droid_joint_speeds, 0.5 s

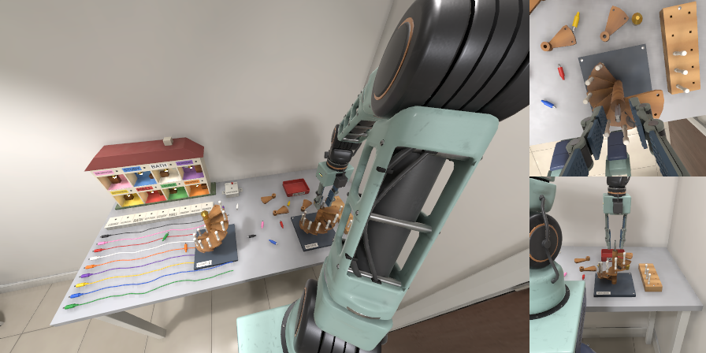R joints 33 16 5 118 -2 47 -31, 386 -194 200, -1 0 -100, 7 -100 0, 36. Torso joints 385. Base. Camera 2 118 729, 73 -15 -67, -21 -98 0

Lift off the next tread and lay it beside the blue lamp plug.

[0.00, 0.04, 0.00, 0.01, -0.01, -0.05, 0.00, 0.74, 0.000, 0.000, 0.000, 0.000]
